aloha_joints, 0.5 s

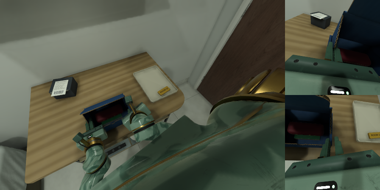R joints -2 21 -46 136 5 -113 72, 350 -157 915, 71 -18 -68, 2 -96 28, 14. L joints -3 9 -45 106 -51 -48 80, 432 35 891, 96 -14 -23, -14 -99 2, 2. Torso joints 377. Base. Camera 110 -43 1403, 46 -35 -82, -60 -80 0
[-0.053, 0.153, -0.777, 1.858, -0.887, -0.829, 1.398, 0.02, -0.033, 0.367, -0.801, 2.380, 0.083, -1.977, 1.249, 0.13, 0.377, 0.000, 0.000, 0.000]

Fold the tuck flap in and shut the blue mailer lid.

[-0.055, 0.152, -0.777, 1.854, -0.901, -0.826, 1.410, 0.02, 0.095, 0.362, -0.541, 2.460, 0.794, -2.390, 0.685, 0.23, 0.377, 0.000, 0.000, 0.000]
